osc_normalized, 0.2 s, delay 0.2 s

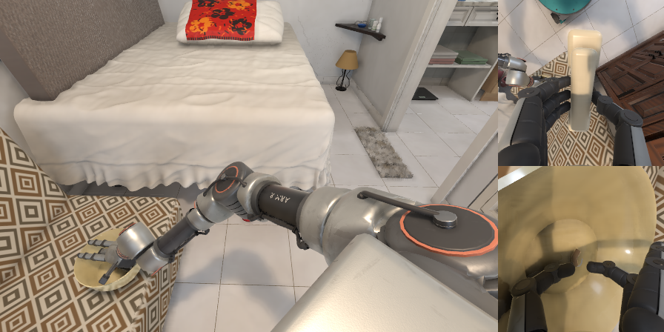R 701 7 31, 48 35 -80, 65 47 60, 15, tips 0 -18 129, 23 100 132, 0 16 130, -23 101 131. L 425 216 502, 0 0 -100, -18 98 0, 28, tips 0 24 145, 23 -23 147, 0 -22 147, -23 -22 146. Base. Camera 113 -56 793, 56 -51 -65, -67 -74 0

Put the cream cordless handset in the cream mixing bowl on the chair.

[-0.001, 0.000, 0.072, 0.000, 0.000, 0.000, 0.75, 0.000, 0.000, 0.000, 0.000, 0.000, 0.000, 0.000, 0.000, 0.000, 0.000, 0.006, -0.006, 0.000, 0.000, 0.000, 0.000, 0.000, 0.000, 0.79, 0.000, 0.000, 0.000, 0.000, 0.000, 0.000, 0.000, 0.000, 0.000, 0.000, 0.000, 0.000, 0.000, 0.000, 0.000]
